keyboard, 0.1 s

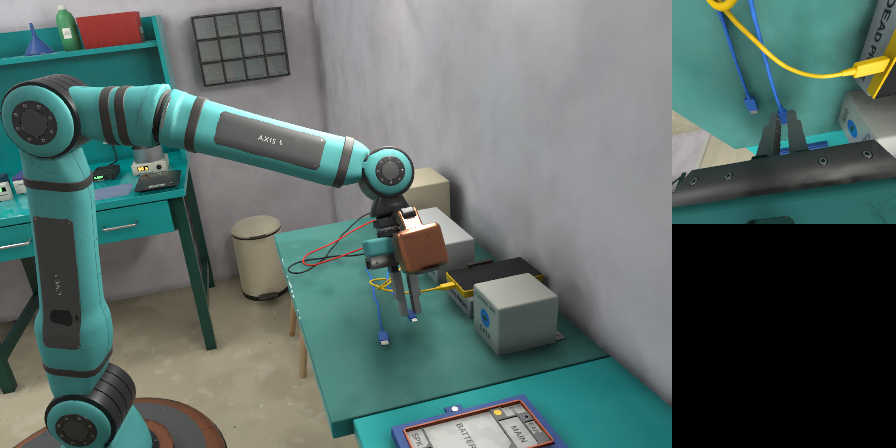R 72 478 772, 8 91 -42, 98 0 20, 11. Camera 529, -4 38 92, 99 10 0

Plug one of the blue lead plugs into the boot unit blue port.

> r5 w15 q6 x11
